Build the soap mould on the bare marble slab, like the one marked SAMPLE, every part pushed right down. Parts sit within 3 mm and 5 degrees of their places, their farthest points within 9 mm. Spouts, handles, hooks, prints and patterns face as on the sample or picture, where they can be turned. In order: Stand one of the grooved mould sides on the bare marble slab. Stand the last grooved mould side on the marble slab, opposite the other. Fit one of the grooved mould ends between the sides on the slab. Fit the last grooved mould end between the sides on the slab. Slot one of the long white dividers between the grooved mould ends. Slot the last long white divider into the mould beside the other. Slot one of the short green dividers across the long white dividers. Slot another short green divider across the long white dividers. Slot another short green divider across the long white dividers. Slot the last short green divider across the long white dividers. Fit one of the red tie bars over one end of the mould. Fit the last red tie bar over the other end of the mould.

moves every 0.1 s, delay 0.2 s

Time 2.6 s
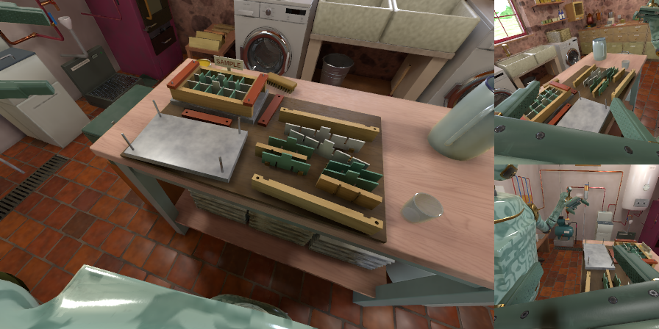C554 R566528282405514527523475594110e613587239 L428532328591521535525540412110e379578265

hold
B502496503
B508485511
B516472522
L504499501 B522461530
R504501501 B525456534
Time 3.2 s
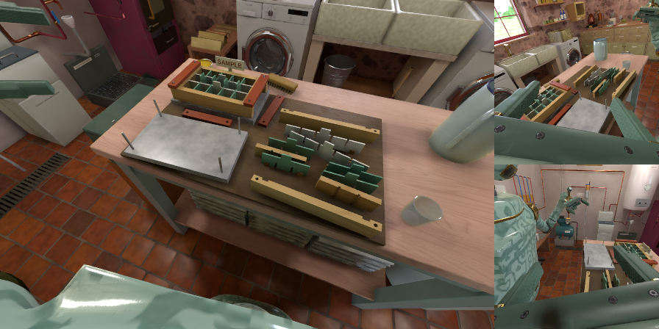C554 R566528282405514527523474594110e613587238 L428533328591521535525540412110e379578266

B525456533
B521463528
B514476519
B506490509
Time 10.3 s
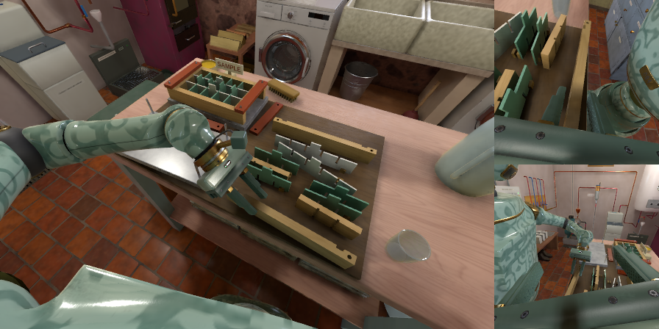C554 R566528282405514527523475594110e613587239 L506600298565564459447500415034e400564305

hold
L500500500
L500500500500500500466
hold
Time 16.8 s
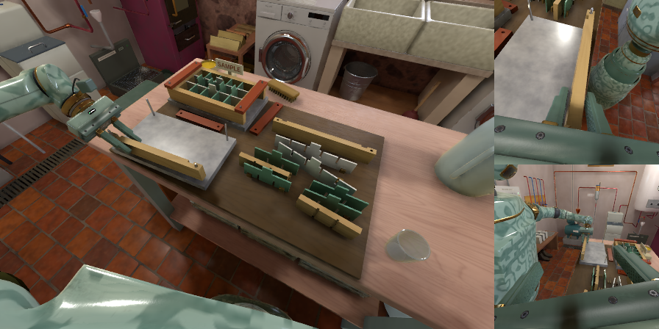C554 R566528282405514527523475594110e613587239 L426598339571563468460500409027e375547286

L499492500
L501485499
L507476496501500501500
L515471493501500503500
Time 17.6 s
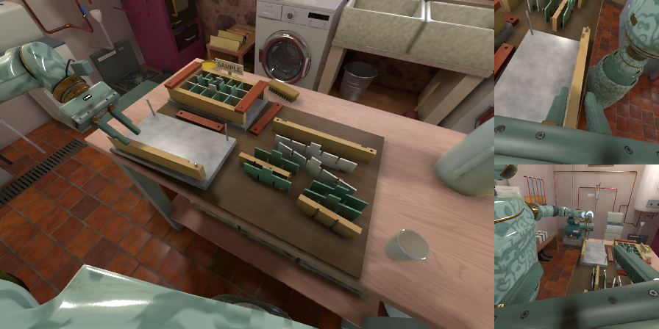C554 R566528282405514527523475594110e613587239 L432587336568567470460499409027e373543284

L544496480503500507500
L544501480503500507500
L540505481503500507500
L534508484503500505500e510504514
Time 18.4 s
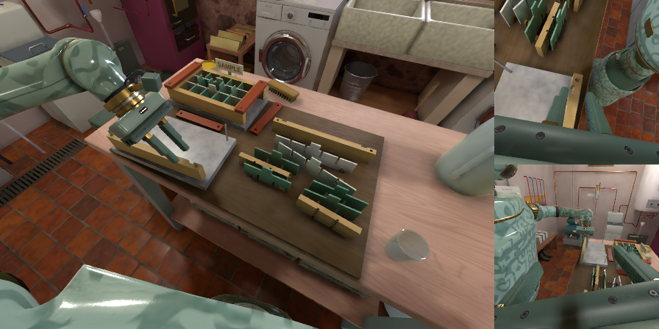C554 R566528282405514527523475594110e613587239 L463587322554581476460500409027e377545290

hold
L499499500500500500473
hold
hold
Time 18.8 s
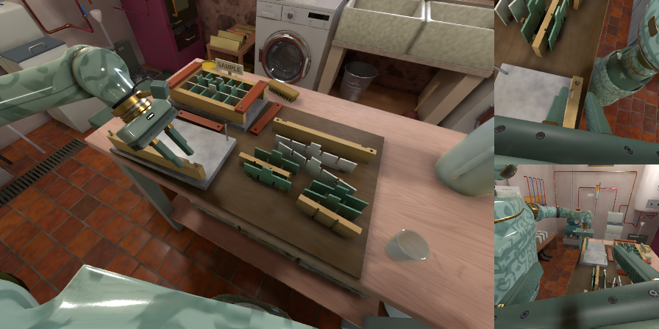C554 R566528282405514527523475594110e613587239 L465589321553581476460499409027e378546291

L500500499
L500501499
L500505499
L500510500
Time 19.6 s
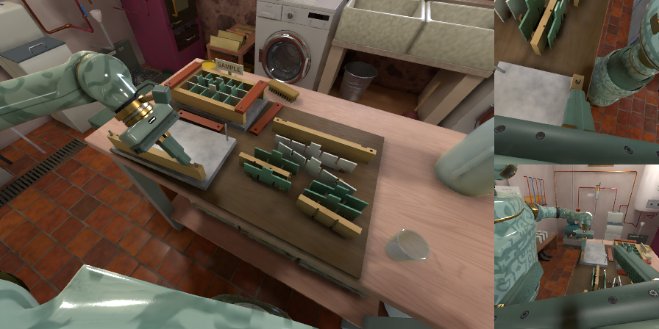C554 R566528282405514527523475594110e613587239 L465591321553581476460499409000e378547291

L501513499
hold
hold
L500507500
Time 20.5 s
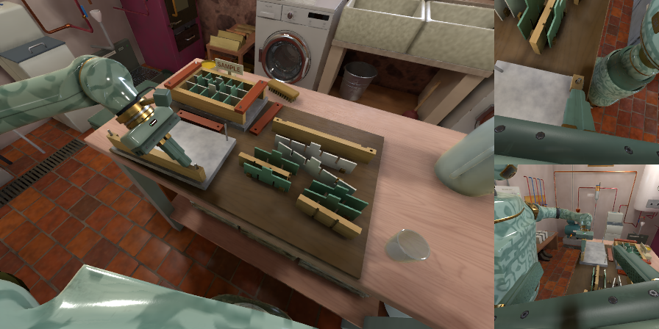C554 R566528282405514527523475594110e613587239 L465593321553581476460499409000e378547290

L499477500
L499472500
L500475499
L500483499
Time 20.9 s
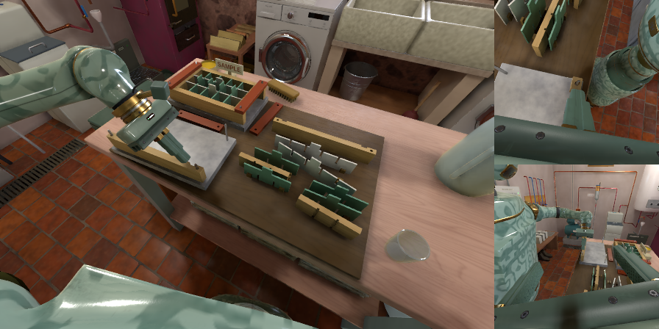C554 R566528282405514527523475594110e613587239 L465587321553581476460499408000e378546291

L500491499
hold
hold
hold
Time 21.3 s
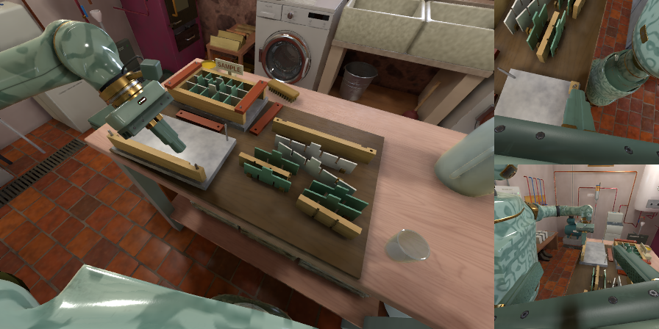C554 R566528282405514527523475594110e613587239 L465580321553582476460500408000e378543291

hold
L500500500
L500501500
hold
L500500500
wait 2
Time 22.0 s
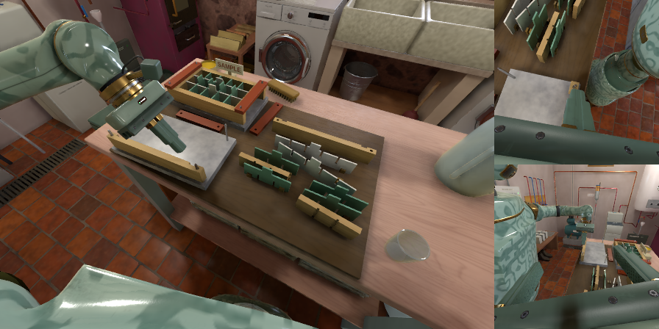C554 R566528282405514527523475594110e613587239 L465580321553581476460499409000e378544291

B500502495
B502509482
B504518464
B505526448
B506530438
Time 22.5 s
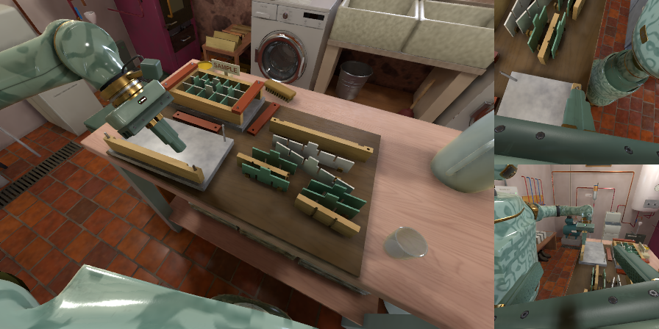C554 R566528282405514527523475594110e613587240 L465580322553582476460499408000e377544290

B507530437
B506526444
B504520458
B502511477
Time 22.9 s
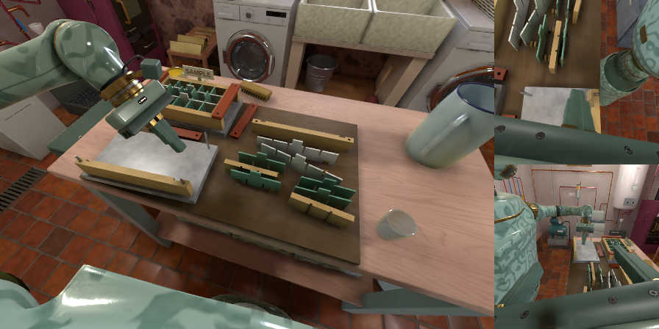C554 R566528282405514527523475594110e614587241 L465580321553581476460499409000e378544289

hold
hold
hold
hold
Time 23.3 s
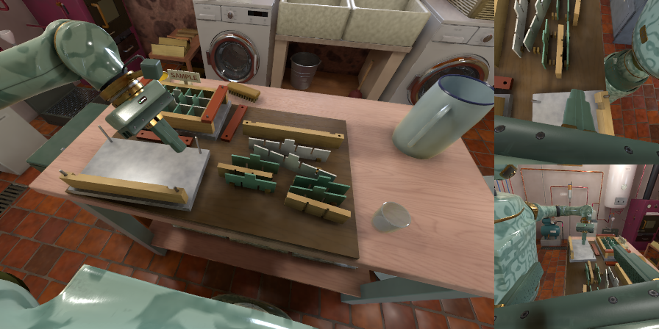C554 R566528282405514527523475594110e613587239 L465580321553581476460499409000e378544292

L500499500
L503493502
L508486506501499502500
L519486515502497504500
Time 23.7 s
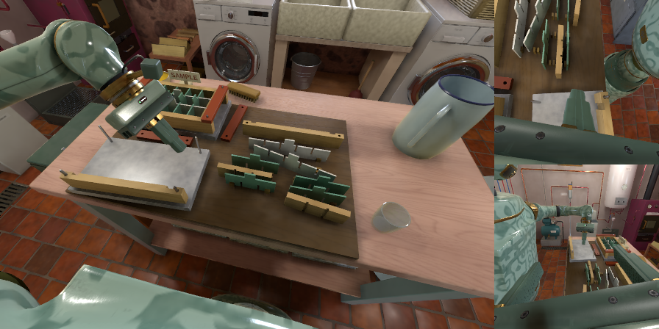C554 R566528282405514527523475594110e613587239 L465580322553581476460499409000e378544292

L530490524503496506534
L539496530503496508500
L542501533504495509500
L543506533504495509500
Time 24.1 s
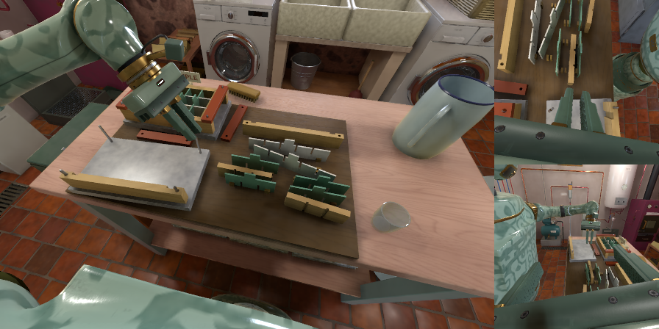C554 R566528282405514527523475594110e613587239 L474575329548585480463499407028e385543300

L542510533504494509500
L542513533504494509500
L541515533504495509500
L540518532504495509500
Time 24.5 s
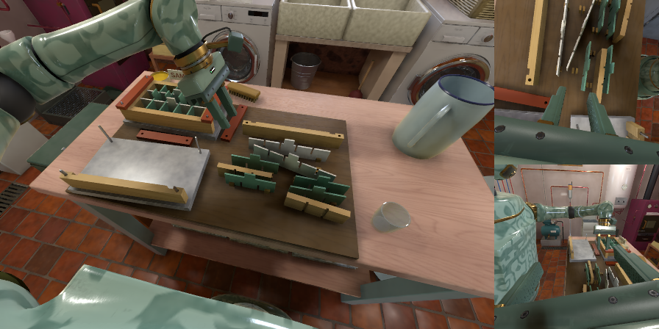C554 R566528282405514527523475594110e613587239 L492578343537592487470499405034e406542315

L539521530503495508500
L535524527503495507500
L530526523503496506500
L519524516502497504500
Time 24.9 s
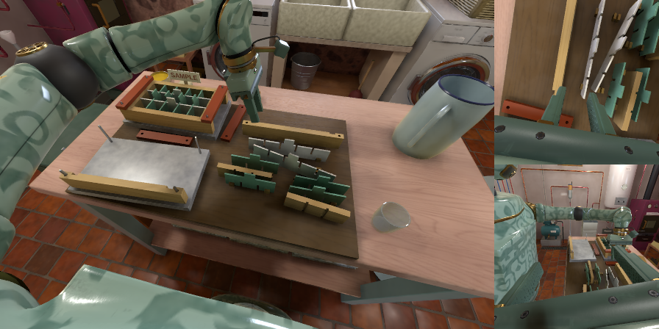C554 R566528282405514527523475594110e613587239 L508586356526596492477498403034e429540322

L510519509501499502500
L503511504
L501504501501500500500
hold
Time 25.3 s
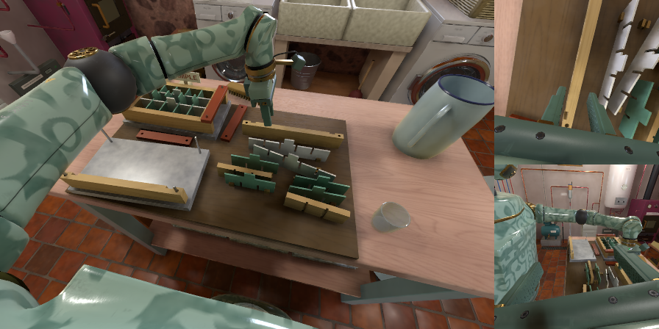C554 R566528282405514527523475594110e613587239 L515595361521598495480499402034e443542323

hold
L498506500
L498512500501500501500
L498518500
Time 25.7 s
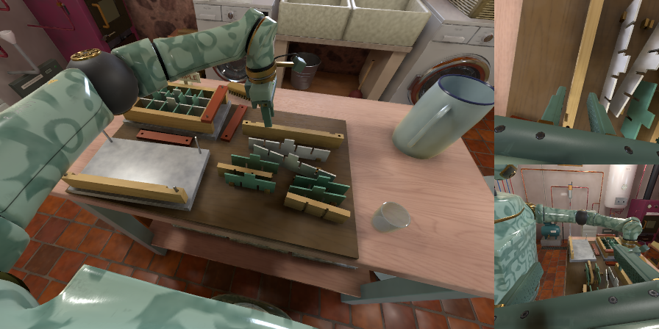C554 R566528282405514527523475594110e613587239 L515595362521598495480500402034e444542323

L500520499
L500518499
L500512500
L499505500
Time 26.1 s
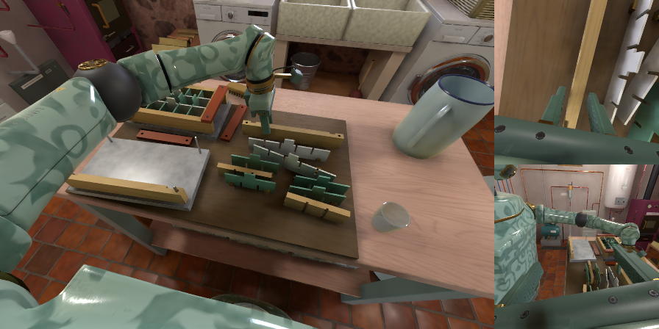C554 R566528282405514527523475594110e613587239 L515603362520598496480500402034e444546323

hold
L500500499
hold
L500500500500500500466
hold
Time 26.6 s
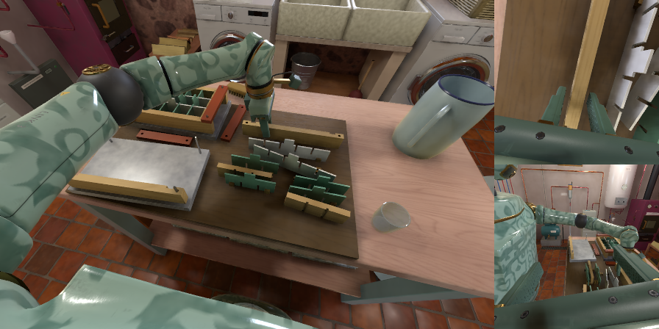C554 R566528282405514527523475594110e613587239 L515605362520598496480500402034e444547322

hold
L500499499
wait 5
L500498499
hold
hold
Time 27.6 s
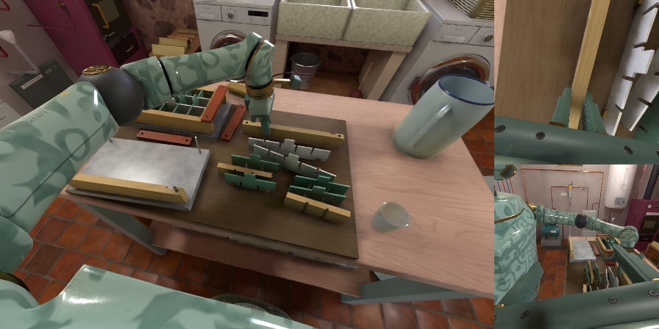C554 R566528282405514527523475594110e613587239 L515606362520598496480500402017e444547322

hold
L499492500
L499484500
L497473499500496499500
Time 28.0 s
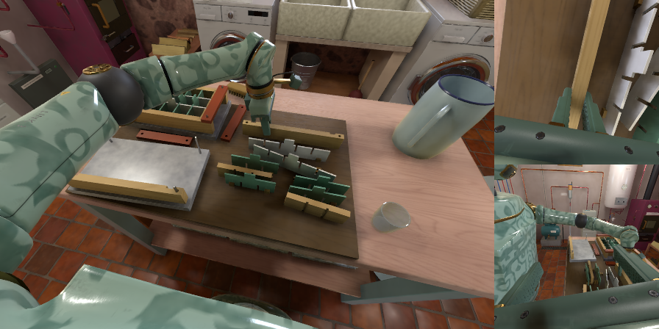C554 R566528282405514527523475594110e613587239 L515605361519598496480500402017e444547322

L495467498500492499500
L491467497500487500500
L489472496499483500500
L487477496499481499500
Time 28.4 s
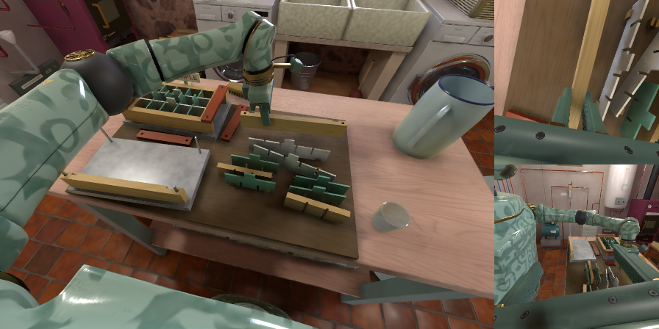C554 R566528282405514527523475594110e613587239 L513594361520598498488501401017e442542323

L486482497500481499500
L486485496500481500500
L487486496500481500500e486500499
L488488496499481500500e487501498
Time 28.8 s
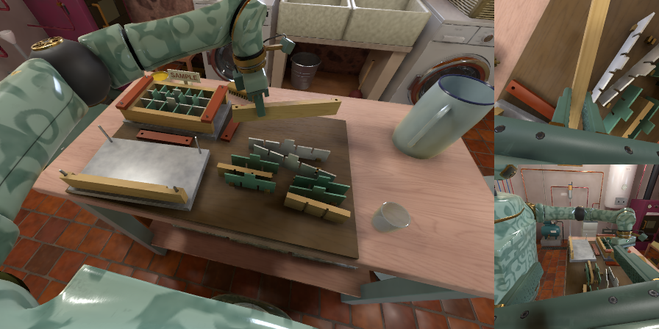C554 R566528282405514527523475594110e613587239 L508586360520598504515501401017e434538323

L487490496499481500500
L486490496500481500500
L486491496500481499500
L487491496500481499500
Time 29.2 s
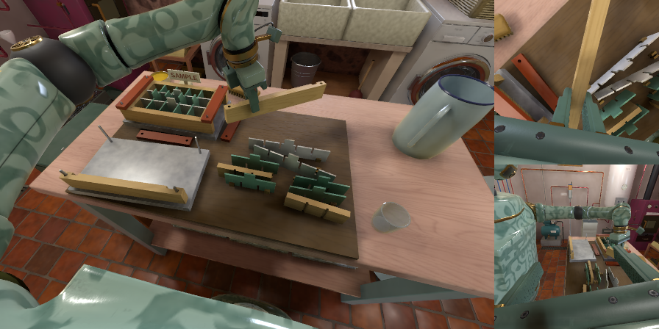C554 R566528282405514527523475594110e613587239 L503581359518598508542500409017e429538323

L487492496500481500500
L486493496500481500500
L486493496500481500500
L486494496500481500500
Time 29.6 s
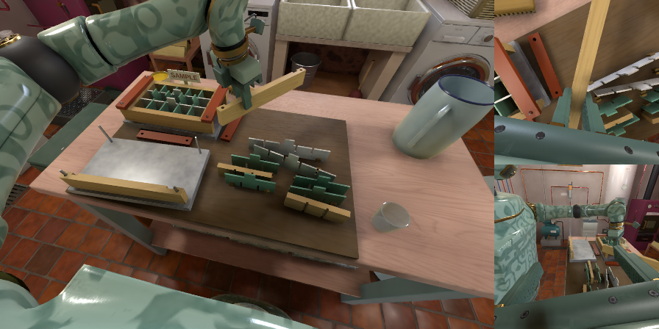C554 R566528282405514527523475594110e613587239 L497578357515598514566500425017e424537322

L486494496500481500500
L487494495500481499500
L486494496500481499500
L486495496500481500500
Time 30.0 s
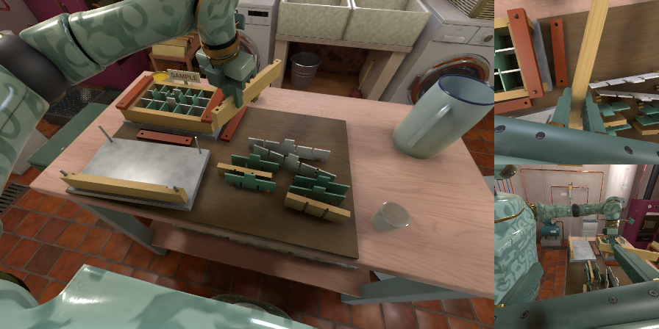C554 R566528282405514527523475594110e613587239 L491576356511598517584500446017e419536321

L486495496500481500500
L487495495500481500500
L486496495500481500500
L486496496500481500500
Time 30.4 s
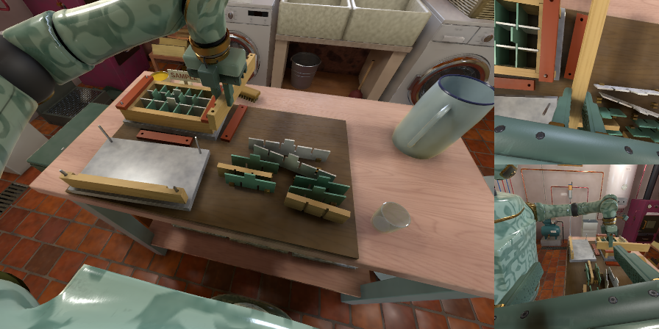C554 R566528282405514527523475594110e613587239 L485574354506598519596500472017e416535319

L486497496500481500500
L486497495500481500500
L486497495500481500500
L486497495501481500500
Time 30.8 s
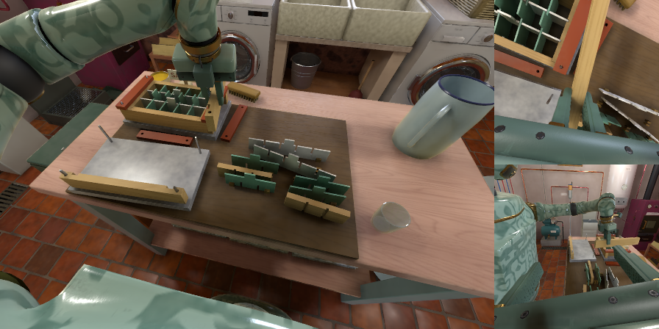C554 R566528282405514527523475594110e613587239 L480573352500598520600500500017e413535318

L486498495500481500500e493494497
L486498495500481500500e493492497
L486498495500481500500e494490497
L486499494500481501500
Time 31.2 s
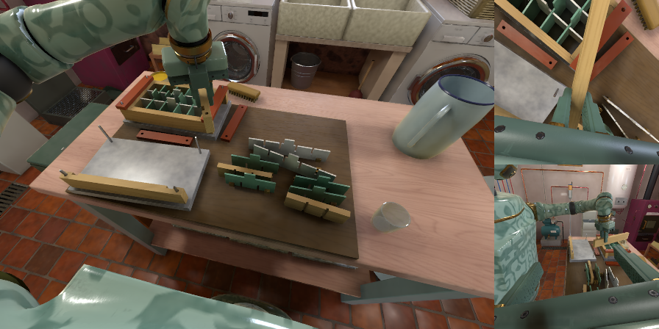C554 R566528282405514527523475594110e613587239 L474572350495598519596500528017e410534317

L486498495500481500500
L486499495500481500500
L486500495500481500500e493494496
L486500495500481501500e493493496
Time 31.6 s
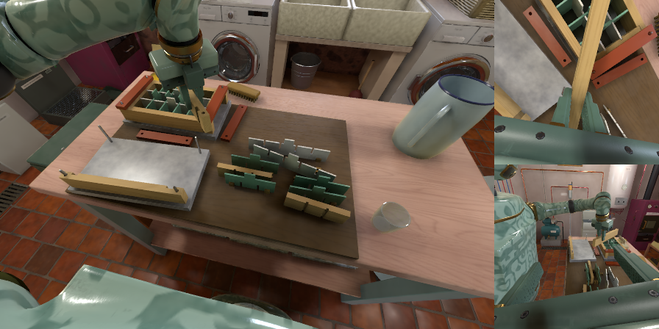C554 R566528282405514527523475594110e613587239 L468572348489598517585500553017e407531316

L486500494500481500500e493496496
L487501494500481500500e493496496
L486502495500481500500e492494495
L486502495500482501500e493498496
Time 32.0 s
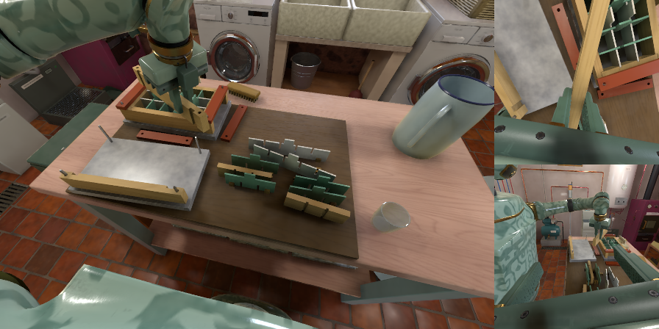C554 R566528282405514527523475594110e613587239 L462572346485598513566500575017e404530314

L487502494500481501500e492503496
L487504494500481500500e493501496
L487506495500481500500e492498495
L487508495500482501500
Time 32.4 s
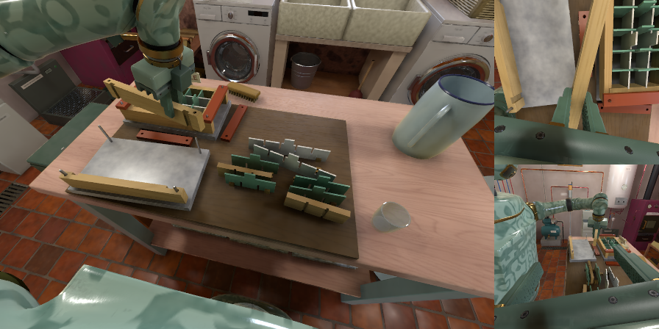C554 R566528282405514527523475594110e613587239 L457573344482598508543501590017e400529312

L489509495500484501500
L492512496500489501500
L494512497500493501500
L497507498
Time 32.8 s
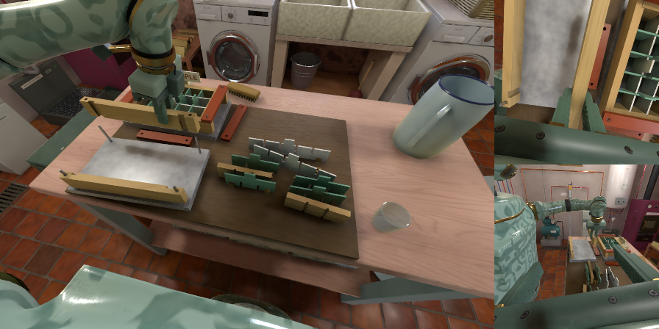C554 R566528282405514527523475594110e613587239 L452577342480598503519501598017e397530310

L499501499501499500500
hold
hold
L501502501500500501500
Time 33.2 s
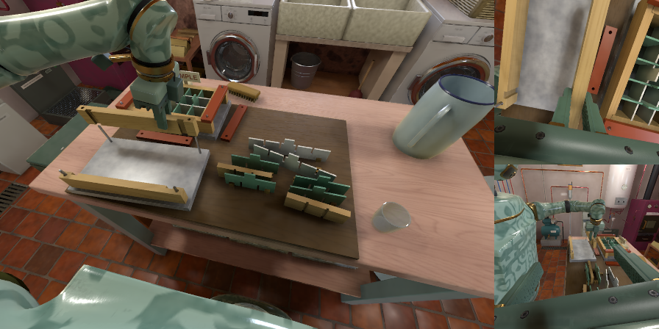C554 R566528282405514527523475594110e613587239 L451580342480598503515500599017e396532310

L501505502
L501506502
L500506501
L500506500
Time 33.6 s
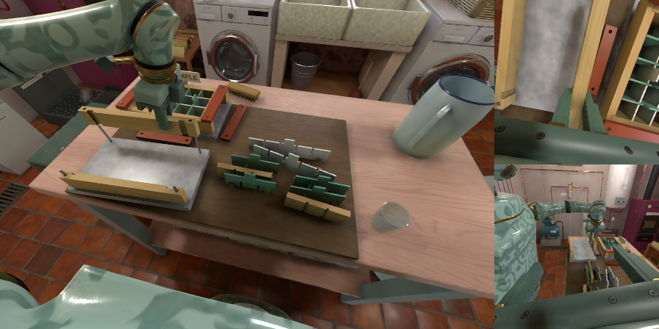C554 R566528282405514527523475594110e613587239 L451582342479598503515500599017e397533310

L500507499500499501500
L500507499
L500507499
L500506500
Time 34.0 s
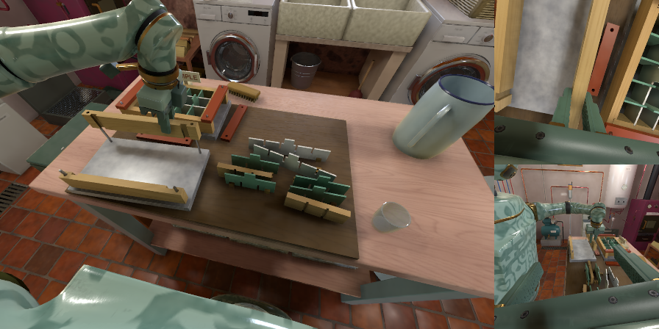C554 R566528282405514527523475594110e613587239 L451585343479598503514501599017e397534310

hold
hold
hold
L500509499
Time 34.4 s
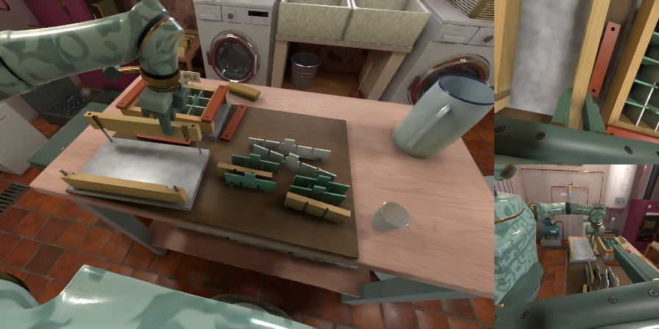C554 R566528282405514527523475594110e613587239 L451586343479598503515500599017e397535311

L500516499
L499524500
L499528500
L499529500500500502500
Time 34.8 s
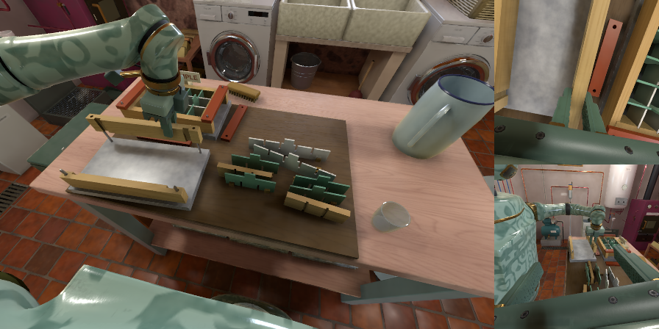C554 R566528282405514527523475594110e613587239 L451588343480598503515500599017e397537311

L499527500
L498524500
L499520500
L499519500
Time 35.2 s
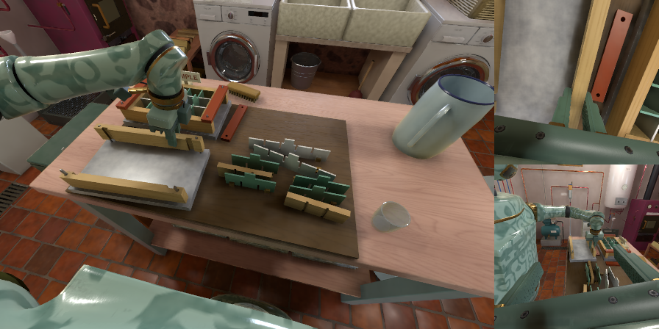C554 R566528282405514527523475594110e613587239 L451597343479598504515500599017e396542310

L499519500
hold
hold
hold
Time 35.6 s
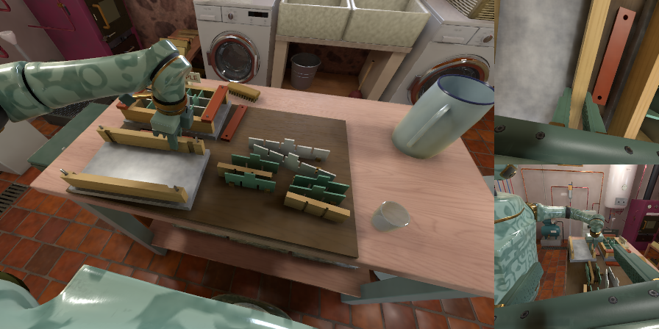C554 R566528282405514527523474594110e613587240 L451599344479598504515499599017e397543311

hold
L498509500
L499503500499500501510
L499502500
hold
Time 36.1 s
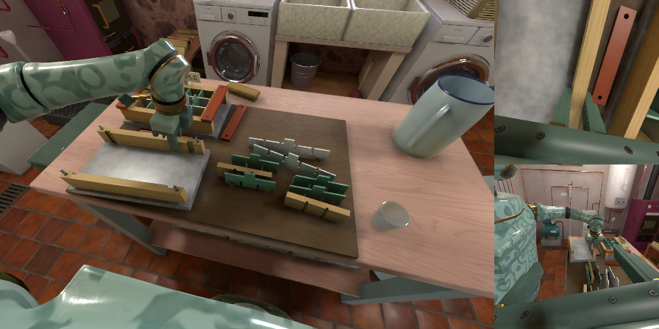C554 R566528282405514527523475594110e613587239 L451599343480598503515500599017e397543310

hold
L500498499
L500493499
L500487500
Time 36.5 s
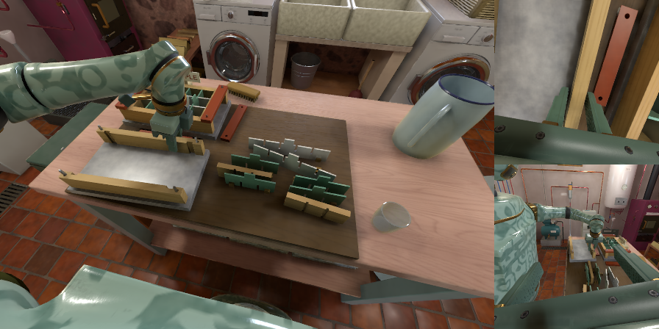C554 R566528282405514527523475594110e613587239 L451600343479598503515501599027e397543310

L500477500
L500471499
L500468499
L500469499
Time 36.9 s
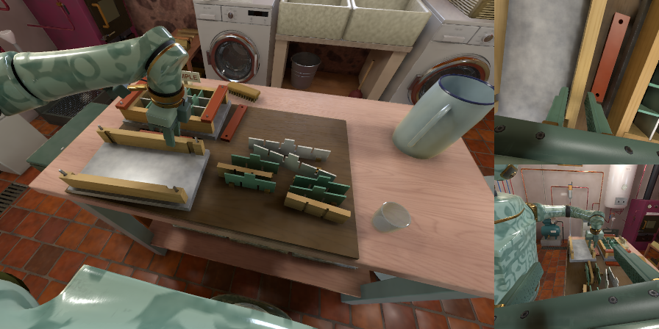C554 R566528282405514527523475594110e613587239 L451593343479598503515500599027e397540310

L500476500
L500484500
L500492500
hold
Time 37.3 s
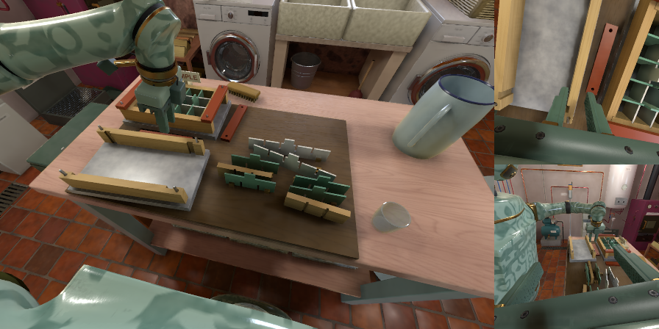C554 R566528282405514527523475594110e613587239 L451582343479598503515500599027e397534310

hold
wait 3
L500501499
hold
hold
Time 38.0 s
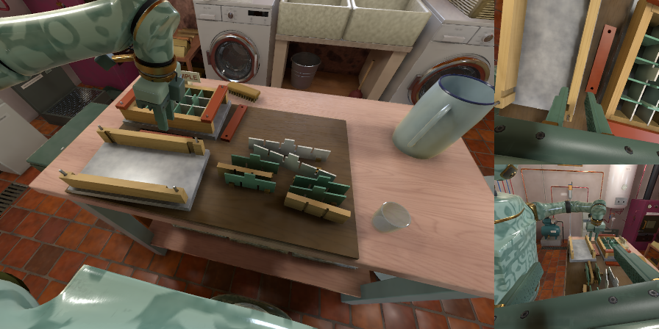C554 R566528282405514527523475594110e613587239 L451581343479598503515501599027e397532310

hold
B500498504
B499492518
B498483537
B497475553
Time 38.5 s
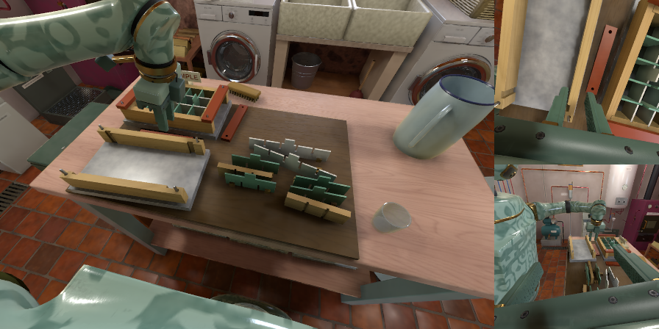C554 R566528282405514527523475594110e613587238 L451581343479598503515501599027e397533311

B497471561
B497471562
B497474555
B498480542
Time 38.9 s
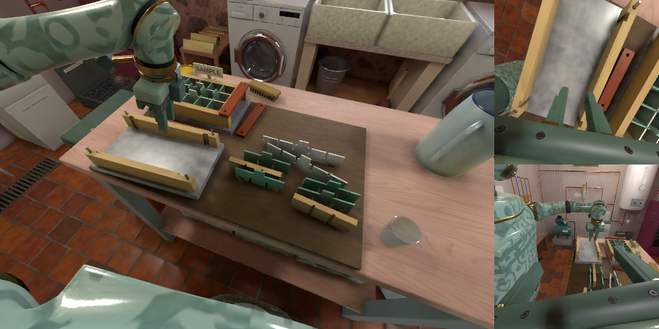C554 R566528282405514527523475594110e612587237 L451581343479598503515500599027e398533313

B499489523
hold
hold
hold
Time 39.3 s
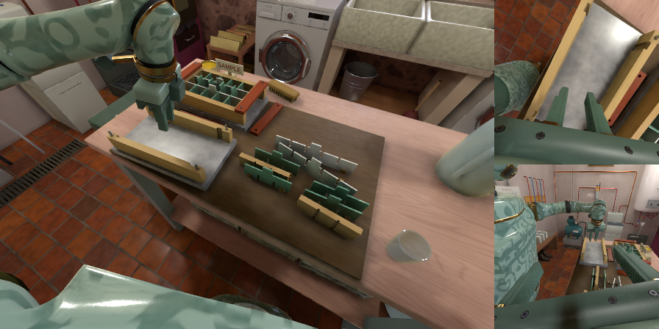C554 R566528282405514527523475594110e612587239 L451581343479598503515500599027e396533311

hold
hold
hold
R500498500 L500498499
